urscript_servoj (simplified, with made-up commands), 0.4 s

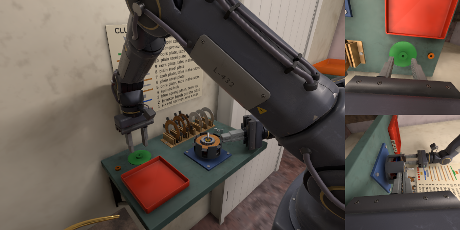R joints 43 91 50 124 -39 -20 16, 400 93 63, 37 92 -12, 4 11 99, 2. L joints 18 42 5 80 -28 56 10, 536 349 50, 0 0 -100, -15 99 0, 41. Torso joints 471. Base. Camera 19 495 408, 79 -43 -43, -49 -87 -4
right: servoj([0.7552, 1.5818, 0.8739, 2.1559, -0.6849, -0.3537, 0.2827])
right: rq_move(250)
left: servoj([0.3185, 0.7314, 0.0913, 1.4009, -0.4834, 0.9732, 0.1665])
left: rq_move(160)
set_torso([0.471])
set_base([0.000, 0.000, 0.0000])

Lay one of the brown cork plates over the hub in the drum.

right: servoj([0.7560, 1.5800, 0.8748, 2.1564, -0.6839, -0.3524, 0.2838])
right: rq_move(183)
set_base([0.000, 0.000, 0.0001])
